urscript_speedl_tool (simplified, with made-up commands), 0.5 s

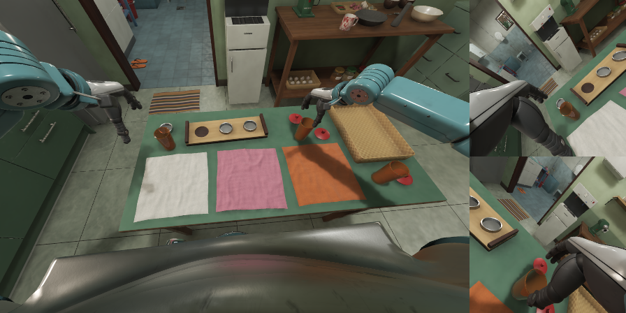R 284 428 436, -1 100 1, -18 -1 98, 77, tips 16 0 124, 21 92 125, 4 93 126. L -272 306 290, 0 100 0, 10 0 -99, 96, tips 15 12 123, 21 -106 124, 4 -106 125. Base. Camera 1347, 0 86 51, 100 0 0

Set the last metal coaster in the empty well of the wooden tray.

right: speedl(in_tool([-0.010, -0.003, 0.082, 0.00, 0.00, 0.02]), a=5)
right: rq_move(49)
right: set_thumb([0.000, 0.000, 0.000])
right: set_index([0.000, 0.000, 0.000])
right: set_middle([0.000, 0.000, 0.000])
left: speedl(in_tool([0.000, 0.000, 0.000, 0.00, 0.00, 0.00]), a=5)
left: rq_move(0)
left: set_thumb([0.000, 0.000, 0.000])
left: set_index([0.000, 0.000, 0.000])
left: set_middle([0.000, 0.000, 0.000])
set_base([0.000, 0.000, 0.000])
